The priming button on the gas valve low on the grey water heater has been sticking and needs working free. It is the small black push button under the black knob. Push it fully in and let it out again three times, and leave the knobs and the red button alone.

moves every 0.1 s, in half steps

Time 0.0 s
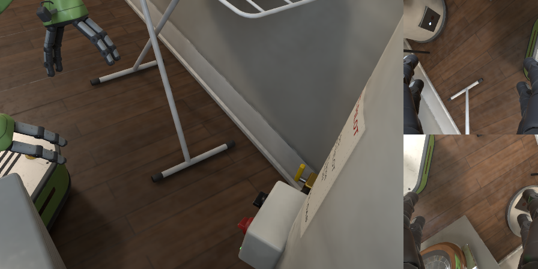C548 R425648361524593529596474505126t518426647i518574647m482574647r482426647e343623360 L442638421528588462406533507126t518574647i518426647m482426647r482574647e364629456

hold
Lt500492503i500504502m500504502r500496502
Lt500463510i500514506m500514506r500486506
Lt500431507i500537510m500537510r500463510
Lt500408489i500558508m500558508r500442508
Lt500422477i500547504m500547504r500453504
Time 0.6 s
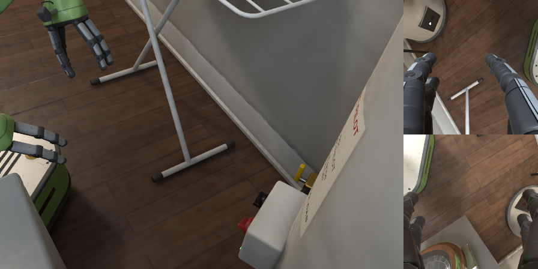C548 R425648361524593529596474505126t518426647i518574647m482574647r482426647e343623360 L442638421528588462406533507038t518510655i518456656m482456656r482544656e364629456

Li500529500m500529500r500471500
Lt500479486
Lt499483487i500518498m500509498r500491498
Lt495495495i500526490m500511491r500489491
Lt488510500i500526474m500509474r500491474
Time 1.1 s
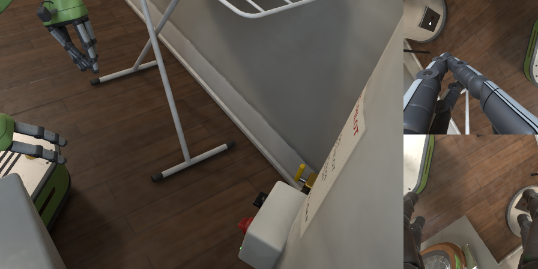C548 R425648361524593529596474505126t518426647i518574647m482574647r482426647e343623360 L442638421528588462406533507000t517477644i518469657m482490654r482510654e364629456

Lt485520502i500519456m500504459r500496459
Lt488520502i500514457m500495461r500505461
Lt495511501
Lt496508500i500496492m500497491r500503491
Lt497504500i500498497m500498496r500502496
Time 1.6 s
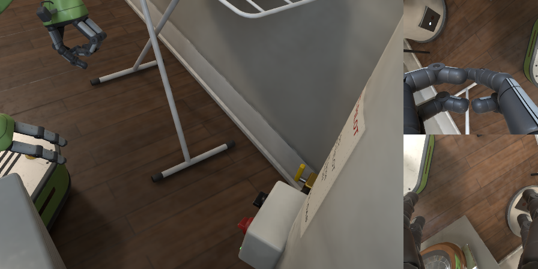C548 R425648361524593529596474505126t518426647i518574647m482574647r482426647e343623360 L442638421528588462406533507000t502498645i518488611m482490610r482510610e364629456

Li500500498m500499498r500501498
R500502500 L500502500i500501497
R500512500e500514500 L500512500t500499501e500514500
R498526499e500528500 L500526500i500501499e500528500
R498540499e498540499 L497540501i500501499e498540499
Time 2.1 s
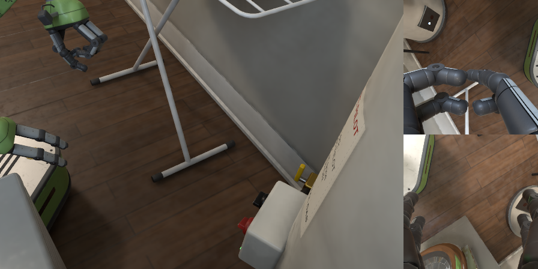C548 R425651360523593529596474505126t518426647i518574647m482574647r482426647e343626360 L442641421528588462406533507000t500500646i518488609m482489608r482511608e364632456

R500550500e497546501 L498550499e496546501
R499556502e497550501 L500556500e494550500
R499552502e498550499 L500554500e497550501
R500546500e500548500 L497548501e500548500
R500546500e500548500 L497546501e500548500
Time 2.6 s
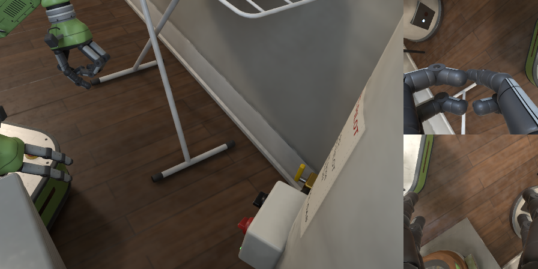C548 R425664361523593529596474505126t518426647i518574647m482574647r482426647e343638360 L442655421528588462406533507000t500500647i518489608m482489608r482511608e363644456

R500548500e500548500 L500548500e500548500
R500546500e500548500 L500546500e502548501
R498544499e500548500 L500544500e502546501
R498544499e500546500 L500542500e500546500
R499544502e500546500 L500544500e500546500
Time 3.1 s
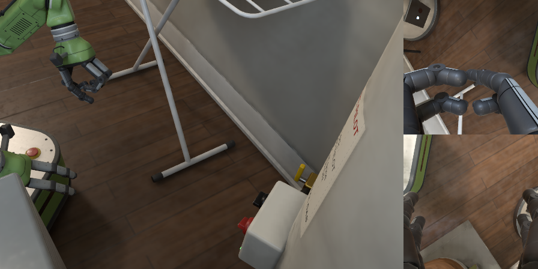C548 R425676360524593529596474505126t518426647i518574647m482574647r482426647e343651360 L442667421528588462406533507000t500500647i518489608m482489608r482511608e363656456

R499546502e500546500 L498546499e500546500
R500542500e500544500 L498542499e502546501
R498532499e503540499 L500532500e506540500
R500516500e503524499 L500516500e504524499
Le504512499
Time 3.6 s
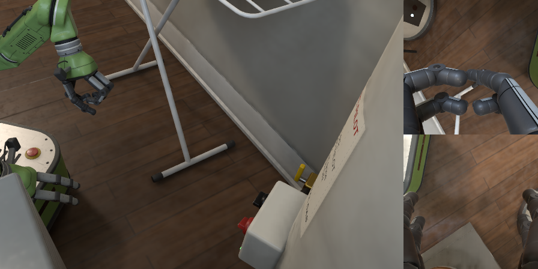C548 R425685361524593529596474505126t518426647i518574647m482574647r482426647e343661360 L442676421528588462406533507000t500500647i518489608m482489608r482511608e364666456

hold
hold
hold
L519502490496492499500
L542502477492484499500
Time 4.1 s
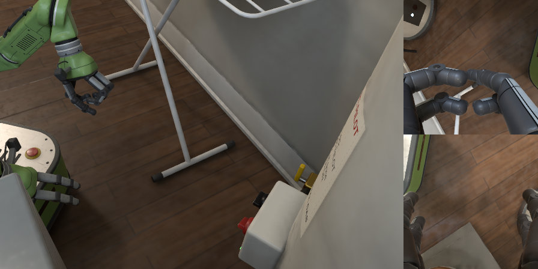C548 R425685361523593529596474505126t518426647i518574647m482574647r482426647e344661360 L443676420529587461406534505000t500500647i518489608m482489608r482511608e365667456

L564502463487476500500
L577502457485470499500
L583502453484468498500
L585502454482468498500
L585500454480468497500
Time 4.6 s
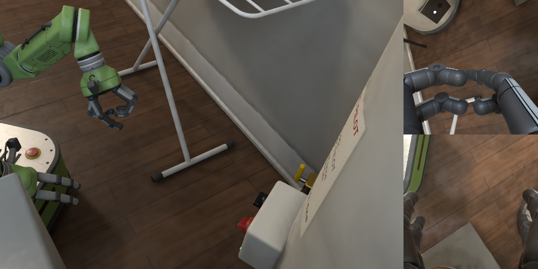C548 R425686361523593529596474505126t518426647i518574647m482574647r482426647e344661360 L463677409539583459408532477000t500500647i518489608m482489608r482511608e378669453

L583502453480468497500
L583502453478468496500
L585502452477470498500
L585502454477470498500
L585500454477470498500
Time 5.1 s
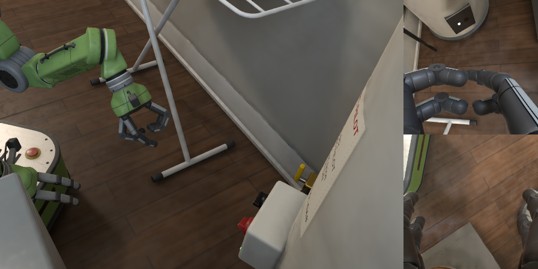C548 R425686361523593529596474505126t518426647i518574647m482574647r482426647e344661360 L485677397550575457418525449000t500500647i518489608m482489608r482511608e391668447

L583502453475470498500
L583500453475472498500
L583502453473472497500
L583500453473472499500
L577502457475476499500
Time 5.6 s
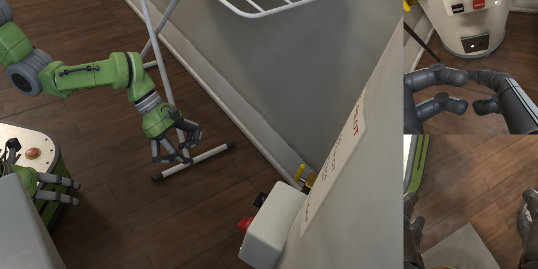C548 R425686361523593529596474505126t518426647i518574647m482574647r482426647e343661360 L507678385561566455434511426000t500500647i518489608m482489608r482511608e403665441

L569500461477480498500
L556500469482482498500
L540500476486486497500
L521500488492492499500
hold
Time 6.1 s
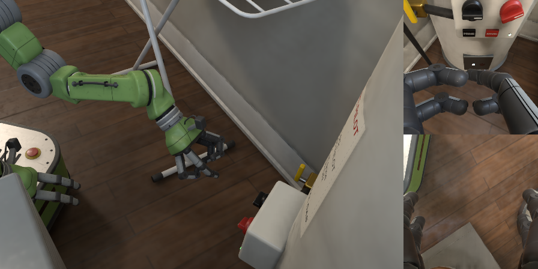C548 R425686361523593529596474505126t518426647i518574647m482574647r482426647e343661360 L520678377567559455444501417000t500500647i518489608m482489608r482511608e411661437

hold
hold
L500498500
hold
L511508493499500497500
L533526480496500494500
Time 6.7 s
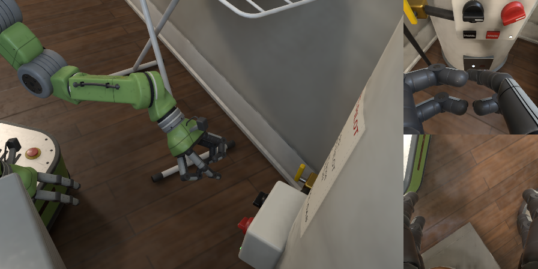C548 R425686361523593529596474505126t518426647i518574647m482574647r482426647e343661360 L522680376568558455444500417000t500500647i518489608m482489608r482511608e411661436

L557544465493498489500
L574558454492498487500
L574552452492498487500
L566534458492498487500
L552514468
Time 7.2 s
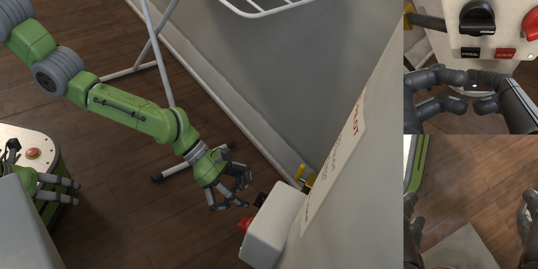C548 R425686361523593529596474505126t518426647i518574647m482574647r482426647e343661360 L538691366573549452445500416000t500500647i518489608m482489608r482511608e424652429

L538502476498500495500
L530496481
L525498483
L519498488
hold
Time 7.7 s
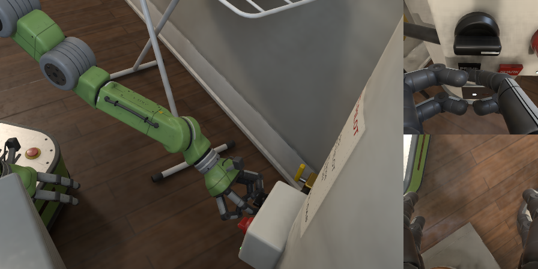C548 R425685361524593529596474505126t518426647i518574647m482574647r482426647e343661360 L545692361574548452445500416000t500498645i518489608m482489608r482511608e433642424

hold
R500500500 Lt500503502
hold
R500500500 Lt501504503
L501492503
L490492511t501505504
L480494514
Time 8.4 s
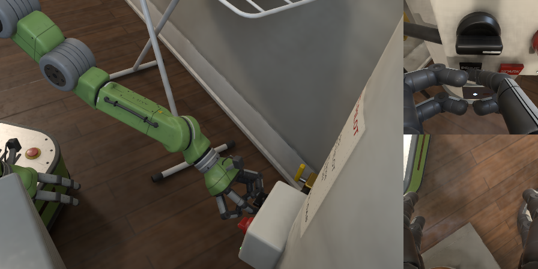C548 R425686360523593529597474505126t518426647i518574647m482574647r482426647e344661360 L545691362574547452445500416000t500500647i518489608m482489608r482511608e431644425

L481496512t501503502
R497498501 L492496504t500501500
L508496494t499498499
L517498489t499498498
L519498488
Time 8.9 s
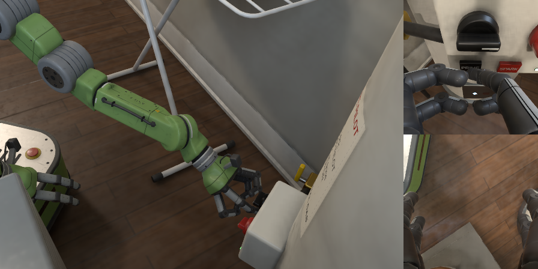C548 R425686361523593529596474505126t518426647i518574647m482574647r482426647e343661360 L545691362574547452445500416000t500501648i518489608m482489608r482511608e431645426

L514498490t500499499
hold
hold
R500500500
L501494503t501503502
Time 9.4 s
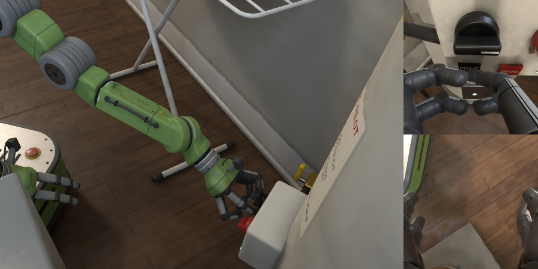C548 R425686361524593529596474505126t518426647i518574647m482574647r482426647e343661360 L545692361574548452445500416000t500498645i518489608m482489608r482511608e433642424

L488494510
L480494514t501503502
L481494512
L494496504t500501500
R500498500 L508498494t500499499
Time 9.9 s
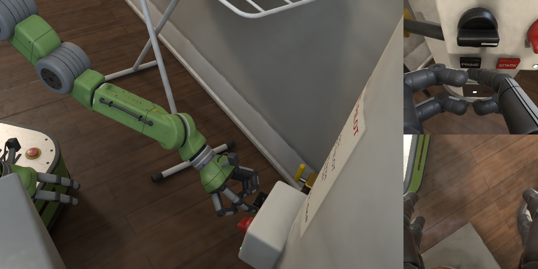C548 R425686361524593529596474505126t518426647i518574647m482574647r482426647e343661360 L543691363574547452445500416000t501501647i518489608m482489608r482511608e428648427

L519500488
R500500500 L519498488
L513498492
Lt500501501
hold
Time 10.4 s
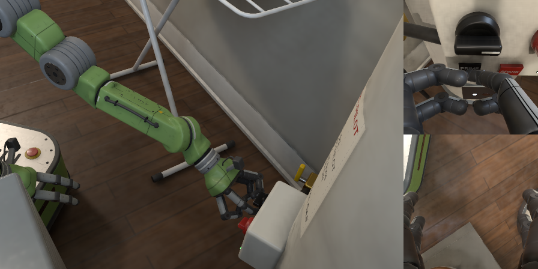C548 R425686361524593529596474505126t518426647i518574647m482574647r482426647e343661360 L545692361574548452445500416000t500498645i518489608m482489608r482511608e433642424

R500500500 Lt500502502
L507494498
Lt500503503
Lt501504503
hold
L499494504t501505503
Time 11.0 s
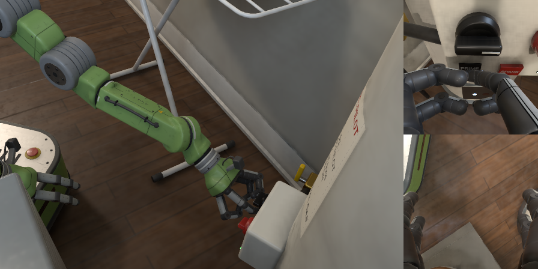C548 R425686361524593529596474505126t518426647i518574647m482574647r482426647e343661360 L545692361574548452445500416000t499498646i518489608m482489608r482511608e433642425

L480494514
R500498500 L456492529500500500500t501505502
L432486542502500505500
L422472551504500508500t500499499
L419454554505500510500t500497498e431556539
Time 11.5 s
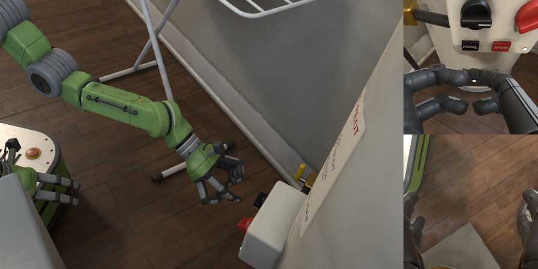C548 R425686360523593529596474505126t518426647i518574647m482574647r482426647e343661360 L534689369572550453445500416000t500503648i518489608m482489608r482511608e419656432

L426442548507500511500e447540530
L439436540507500509500e464522517
L461448526506500506500e482506508
L480474514e493500502
Le498500499
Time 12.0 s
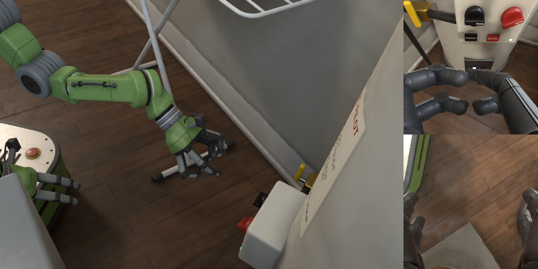C548 R425686360523593529596474505126t518426647i518574647m482574647r482426647e344661360 L521677377569557455445500416000t500500647i518489608m482489608r482511608e410662437

L497500501499500502500
hold
hold
Lt501504502i500499504m500499504r500501504
Lt504521506i500491521m500490521r500510521
Lt508544507i500467537m500467537r500533537
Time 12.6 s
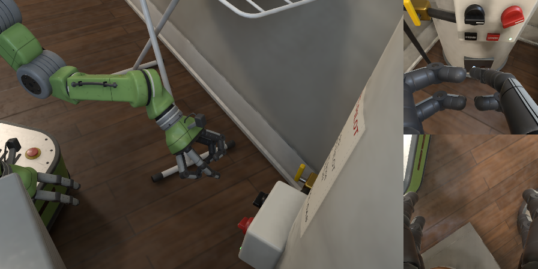C548 R425686360523593529596474505126t518426647i518574647m482574647r482426647e344661360 L521677378569557455445500416002t502506649i518487614m482487614r482513614e410662437

Lt513557502i500450534m500450534r500550534
Lt513552495i500447518m500447518r500553518
Lt509533493
Lt506517494i500483498m500483498r500517498
L500498500i500495499
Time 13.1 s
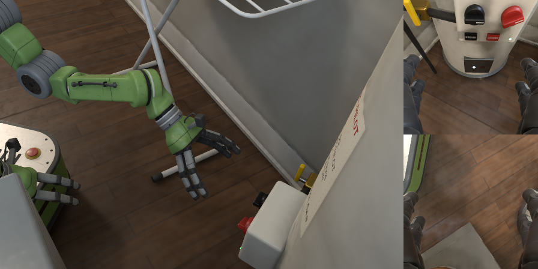C548 R425686360523593529596474505126t518426647i518574647m482574647r482426647e344661360 L521677378569557455445500416126t518573647i518427647m482427647r482573647e410662437

hold
hold
hold
hold
hold
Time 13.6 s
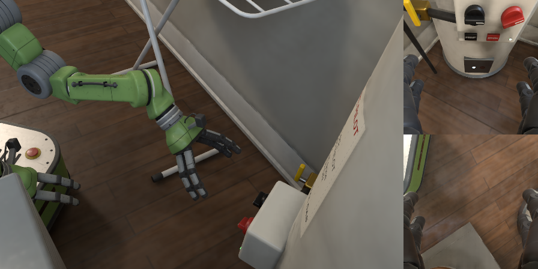C548 R425686360523593529596474505126t518426647i518574647m482574647r482426647e344661360 L521677377569557455445500416126t519574646i518426647m482426646r482574646e411662437

hold
hold
hold
hold
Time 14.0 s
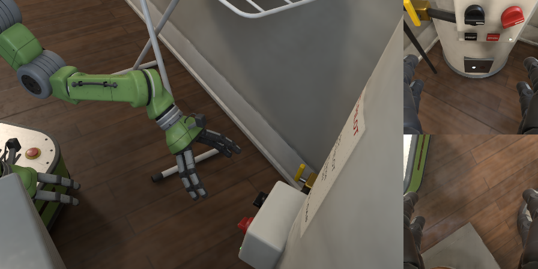C548 R425686360523593529596474505126t518426647i518574647m482574647r482426647e344661360 L521677377569557455445500416126t519574646i518426647m482426646r482574646e411662437

hold
hold
hold
hold
hold
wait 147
done
